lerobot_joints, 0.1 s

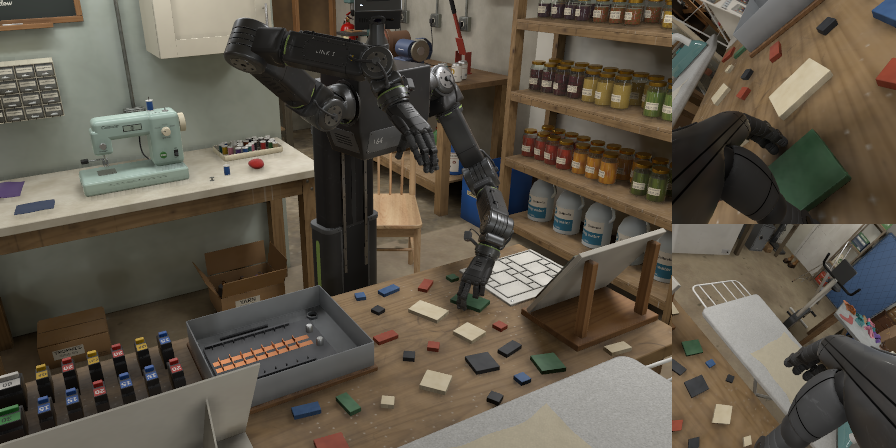R joints -13 128 23 116 100 -51 46, 490 -289 461, 0 0 -100, 100 0 0, 81, tips 13 -10 103, 18 89 104, 3 90 105, -11 90 102, -24 88 86. L joints 26 14 -51 81 52 -58 -40, 445 -30 14, 0 0 -100, -20 98 0, 74, tips 13 4 105, 20 -82 106, 5 -82 105, -9 -34 56, -18 -33 50. Torso joints 848. Base. Camera 1303 -1120 837, -73 56 -41, 62 78 -3
{"right_j1.pos": -12.7, "right_j2.pos": 127.6, "right_j3.pos": 22.9, "right_j4.pos": 116.2, "right_j5.pos": 99.7, "right_j6.pos": -51.2, "right_j7.pos": 46.2, "right_grip.pos": 100, "right_thumb_x.pos": 12.5, "right_thumb_y.pos": -10.3, "right_thumb_z.pos": 103.3, "right_index_x.pos": 17.8, "right_index_y.pos": 89.0, "right_index_z.pos": 104.3, "right_middle_x.pos": 3.3, "right_middle_y.pos": 89.6, "right_middle_z.pos": 105.3, "right_ring_x.pos": -10.6, "right_ring_y.pos": 89.9, "right_ring_z.pos": 102.2, "right_little_x.pos": -23.7, "right_little_y.pos": 87.8, "right_little_z.pos": 85.8, "left_j1.pos": 26.5, "left_j2.pos": 14.4, "left_j3.pos": -51.2, "left_j4.pos": 81.3, "left_j5.pos": 51.7, "left_j6.pos": -58.3, "left_j7.pos": -39.8, "left_grip.pos": 91, "left_thumb_x.pos": 12.7, "left_thumb_y.pos": 4.0, "left_thumb_z.pos": 104.6, "left_index_x.pos": 19.8, "left_index_y.pos": -82.2, "left_index_z.pos": 105.6, "left_middle_x.pos": 5.2, "left_middle_y.pos": -82.3, "left_middle_z.pos": 105.4, "left_ring_x.pos": -8.6, "left_ring_y.pos": -33.8, "left_ring_z.pos": 55.5, "left_little_x.pos": -18.1, "left_little_y.pos": -32.8, "left_little_z.pos": 50.1, "t1.pos": 847.5, "forward.pos": 0.0, "left.pos": 0.0, "turn_left.pos": 0.0}

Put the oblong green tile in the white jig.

{"right_j1.pos": -12.8, "right_j2.pos": 127.6, "right_j3.pos": 22.9, "right_j4.pos": 116.2, "right_j5.pos": 99.7, "right_j6.pos": -51.2, "right_j7.pos": 46.2, "right_grip.pos": 100, "right_thumb_x.pos": 12.5, "right_thumb_y.pos": -10.3, "right_thumb_z.pos": 103.3, "right_index_x.pos": 17.8, "right_index_y.pos": 89.0, "right_index_z.pos": 104.3, "right_middle_x.pos": 3.3, "right_middle_y.pos": 89.6, "right_middle_z.pos": 105.3, "right_ring_x.pos": -10.6, "right_ring_y.pos": 89.9, "right_ring_z.pos": 102.2, "right_little_x.pos": -23.7, "right_little_y.pos": 87.8, "right_little_z.pos": 85.8, "left_j1.pos": 26.4, "left_j2.pos": 14.2, "left_j3.pos": -51.3, "left_j4.pos": 80.6, "left_j5.pos": 51.8, "left_j6.pos": -57.9, "left_j7.pos": -40.3, "left_grip.pos": 91, "left_thumb_x.pos": 12.8, "left_thumb_y.pos": 4.3, "left_thumb_z.pos": 104.3, "left_index_x.pos": 19.8, "left_index_y.pos": -83.1, "left_index_z.pos": 105.4, "left_middle_x.pos": 5.2, "left_middle_y.pos": -82.2, "left_middle_z.pos": 105.2, "left_ring_x.pos": -8.7, "left_ring_y.pos": -34.2, "left_ring_z.pos": 55.6, "left_little_x.pos": -17.7, "left_little_y.pos": -32.8, "left_little_z.pos": 50.7, "t1.pos": 847.5, "forward.pos": 0.0, "left.pos": 0.0, "turn_left.pos": 0.0}
